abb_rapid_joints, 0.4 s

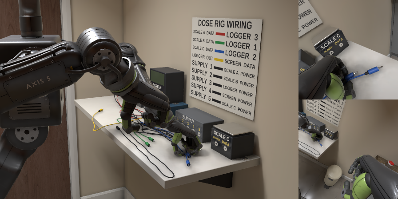R joints 97 118 -75 122 117 -71 -7, 280 -421 261, 0 23 -97, 96 26 6, 10, tips 18 29 106, 17 65 108, 6 43 74, -10 40 66, -21 39 60. L joints 88 19 -120 95 34 -46 109, 527 -9 -2, 3 -23 -97, -99 10 -6, 11, tips 17 -29 107, 18 -65 108, 7 -44 74, -10 -40 66, -21 -39 59. Torso joints 454. Base. Camera 146 -1071 504, 21 94 -25, 98 -22 1
T_ROB_R: MoveAbsJ [96.8,118.3,-75.0,121.8,116.8,-71.2,-6.5], vmax, fine, tool0;
T_ROB_R: g_MoveTo 9.7;
T_ROB_R: Set_thumb [17.5,29.4,106.4];
T_ROB_R: Set_index [17.5,64.9,107.9];
T_ROB_R: Set_middle [6.4,43.3,74.4];
T_ROB_R: Set_ring [-9.8,40.0,65.7];
T_ROB_R: Set_little [-21.4,38.9,59.6];
T_ROB_L: MoveAbsJ [87.7,18.6,-120.2,94.6,33.5,-45.9,108.6], vmax, fine, tool0;
T_ROB_L: g_MoveTo 10.7;
T_ROB_L: Set_thumb [17.5,-28.7,106.8];
T_ROB_L: Set_index [17.6,-64.9,107.7];
T_ROB_L: Set_middle [6.6,-43.9,74.0];
T_ROB_L: Set_ring [-9.8,-39.9,65.8];
T_ROB_L: Set_little [-20.9,-39.1,59.4];
Set_torso [454.2];
Set_base [0.0,0.0,0.0];

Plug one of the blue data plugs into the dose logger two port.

T_ROB_R: g_MoveTo 10.2;
T_ROB_R: Set_thumb [17.3,29.7,106.6];
T_ROB_R: Set_index [17.7,64.9,107.1];
T_ROB_R: Set_middle [6.3,43.4,74.6];
T_ROB_R: Set_ring [-9.8,39.9,65.7];
T_ROB_R: Set_little [-21.0,39.1,59.4];
T_ROB_L: MoveAbsJ [88.8,18.9,-119.9,95.5,34.7,-46.3,108.0], vmax, fine, tool0;
T_ROB_L: g_MoveTo 10.3;
T_ROB_L: Set_thumb [17.6,-29.0,106.8];
T_ROB_L: Set_index [17.2,-65.0,107.7];
T_ROB_L: Set_middle [6.6,-44.2,74.4];
T_ROB_L: Set_ring [-10.0,-40.1,65.1];
T_ROB_L: Set_little [-21.4,-39.2,58.9];
Set_base [0.0,0.1,0.0];
